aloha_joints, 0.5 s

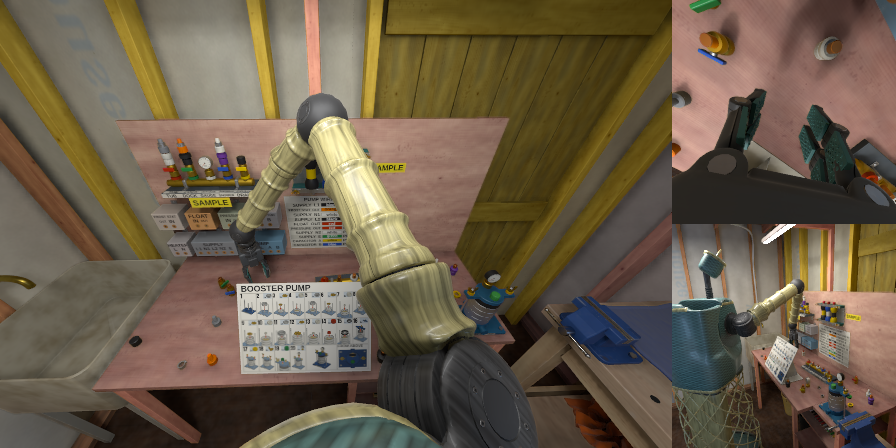R joints 121 28 17 97 -55 -38 52, 766 -336 115, 0 -3 -100, -34 -94 3, 56. Torso joints 756. Base. Head -49 35. Camera 108 -67 821, 53 -62 -58, -76 -65 0
[2.118, 0.492, 0.291, 1.685, -0.962, -0.666, 0.914, 0.50, 0.756, 0.000, 0.000, 0.000, -0.859, 0.618]

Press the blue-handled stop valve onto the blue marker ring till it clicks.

[1.946, 0.388, 0.473, 1.421, -0.889, -0.796, 0.727, 0.50, 0.756, 0.000, 0.000, 0.000, -0.858, 0.619]
